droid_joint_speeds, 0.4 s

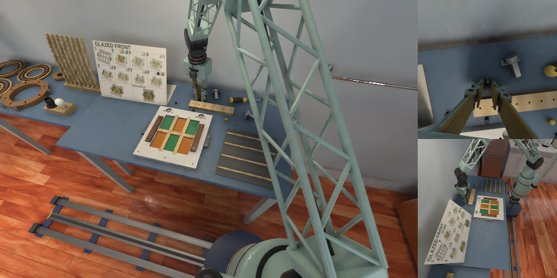R joints -32 53 85 -2 40 48, 802 463 884, 4 -1 -100, -26 -97 0, 23. Torso joints 164. Base. Camera 49 227 1582, 55 14 -82, 24 -97 0

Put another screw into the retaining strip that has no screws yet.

[0.00, 0.00, 0.00, 0.00, 0.01, -0.01, 1.00, 0.000, 0.000, 0.000, 0.000]
